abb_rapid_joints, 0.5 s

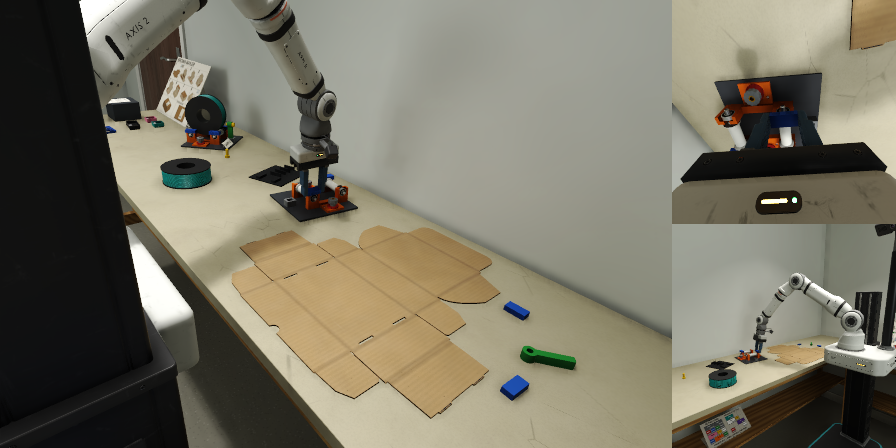R joints 73 51 88 10 35 106, 271 -594 884, 13 -7 -99, 12 99 -6, 38. Torso joints 571. Base. Camera -512 -5 1294, 67 -58 -46, -63 -77 5
MoveAbsJ [72.5,51.4,88.0,10.2,34.8,106.3], vmax, fine, tool0;
g_MoveTo 38.2;
Set_torso [571.5];
Set_base [0.0,0.0,0.0];

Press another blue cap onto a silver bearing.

MoveAbsJ [72.3,52.2,86.5,10.0,35.4,106.8], vmax, fine, tool0;
g_MoveTo 28.8;
Set_base [0.1,0.0,0.0];
